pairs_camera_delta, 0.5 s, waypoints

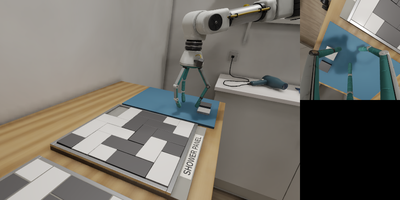R 145 12 711, -4 94 34, -91 -17 36, 66, tips 0 -39 200, 34 19 199, -34 20 200. Base. Camera 303, 8 -93 -36

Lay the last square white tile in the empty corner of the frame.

position x=+77 y=+4 z=+24 rotation rx=+1.0 ry=-0.5 rz=+2.3 grip=+1 thumb thumb_x=+0 thumb_y=+0 thumb_z=+0 index index_x=+0 index_y=+0 index_z=+0 middle middle_x=+0 middle_y=+0 middle_z=+0 | base forward=+0 left=+0 turn_left=+0.0
